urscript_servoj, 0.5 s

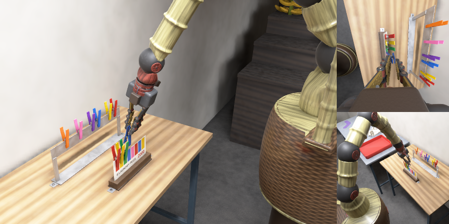R joints -38 32 20 99 -32 14 -35, 561 366 214, 30 7 -95, 93 21 31, 14. Torso joints 396. Camera -226 1058 819, 59 -66 -46, -74 -67 3
servoj([-0.6585, 0.5632, 0.3431, 1.7259, -0.5551, 0.2517, -0.6169])
rq_move(228)
set_torso([0.396])

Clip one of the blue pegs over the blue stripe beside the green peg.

servoj([-0.6634, 0.5589, 0.3563, 1.7350, -0.5621, 0.2433, -0.6033])
rq_move(255)
